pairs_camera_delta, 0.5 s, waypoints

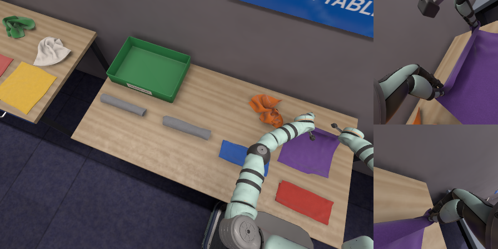R 825 63 1076, 12 30 95, 93 -36 0, 0, tips 10 31 106, 15 38 104, 2 40 106. L 624 -15 1105, 10 25 96, -73 68 -11, 0, tips 13 -31 105, 19 -43 106, 4 -43 106. Base. Camera 1122, 0 -34 -94

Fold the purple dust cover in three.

R: position x=+9 y=-16 z=+7 rotation rx=+2.1 ry=+5.9 rz=-1.8 thumb thumb_x=+5 thumb_y=+23 thumb_z=-9 index index_x=+1 index_y=-7 index_z=-3 middle middle_x=+1 middle_y=-7 middle_z=-4 | L: position x=+6 y=-17 z=+5 rotation rx=+4.1 ry=+4.3 rz=-1.0 thumb thumb_x=+1 thumb_y=-20 thumb_z=-8 index index_x=-3 index_y=+13 index_z=-6 middle middle_x=+0 middle_y=+5 middle_z=-3 | base forward=+0 left=+0 turn_left=+0.0
